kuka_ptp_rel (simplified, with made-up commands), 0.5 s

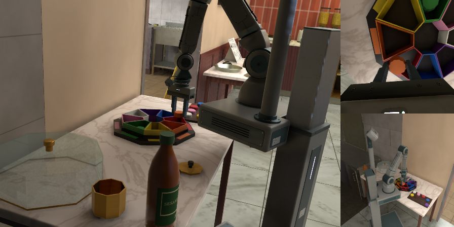R joints -17 32 10 141 -32 9 -44, 340 137 91, -1 0 -100, 98 18 -1, 45. Torso joints 601. Base. Camera -608 1177 541, 66 -69 -31, -70 -71 8

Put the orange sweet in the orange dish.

PTP_REL {A1 -9.70, A2 3.15, A3 -2.00, A4 -2.99, A5 1.93, A6 -0.45, A7 6.40}
GRIP(43.6)
